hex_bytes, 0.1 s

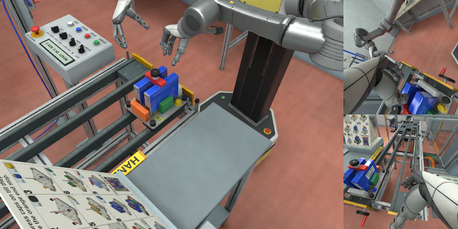R -145 642 926, 49 85 -19, -74 29 -60, 104, tips 9 -10 133, 25 112 135, 7 113 135, -11 113 131. L -2 607 753, -26 96 -13, 39 -2 -92, 46, tips 13 -19 134, 26 -82 136, 7 -82 135, -11 -44 71. Base. Camera 815, 0 78 63, 100 0 0

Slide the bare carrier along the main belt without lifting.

8008008008008008000008008008008008008008008008008008008008B77DA8AF7B87907528E3800800800800800800800800800800800800800800800
